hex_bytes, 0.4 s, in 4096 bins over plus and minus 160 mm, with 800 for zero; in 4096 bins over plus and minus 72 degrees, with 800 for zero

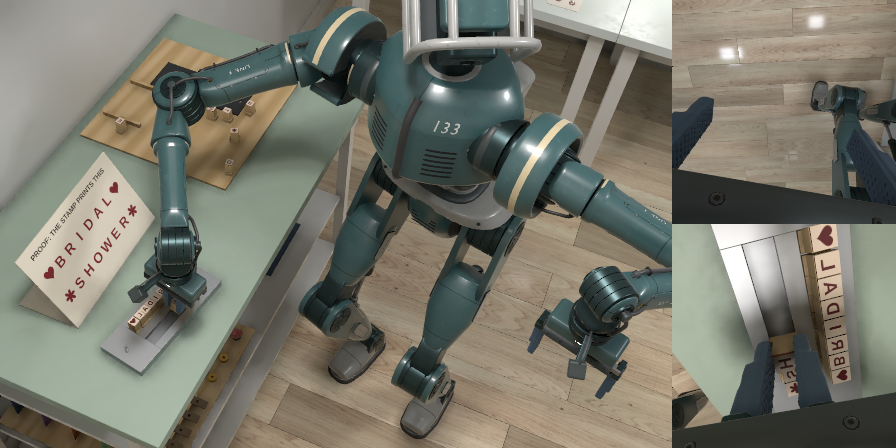R -242 1402 878, -11 99 7, -84 -13 53, 17. L 417 1155 625, 0 100 0, -78 0 63, 110. Base. Camera 1456, 4 79 61, 100 -5 0

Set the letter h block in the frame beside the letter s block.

7CC7FF839800800800FFF800800800800800800000800800800
